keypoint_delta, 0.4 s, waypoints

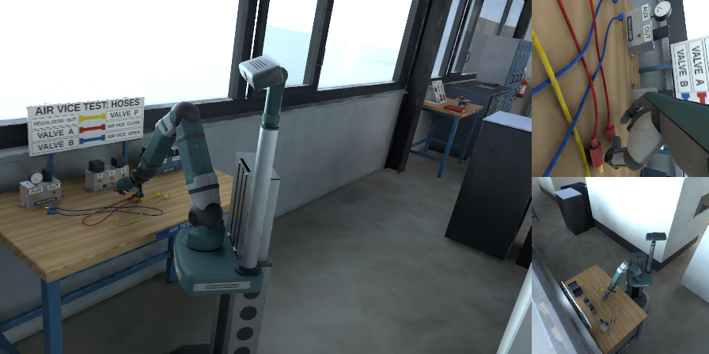R -470 845 1719, 9 83 55, -99 0 15, 16, tips 17 25 106, 17 68 108, 6 44 75. Base. Camera 861, 5 36 93, 99 -15 0

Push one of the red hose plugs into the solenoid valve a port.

R492509501494500502503500500t500500500i500500500m500500500 B500500500
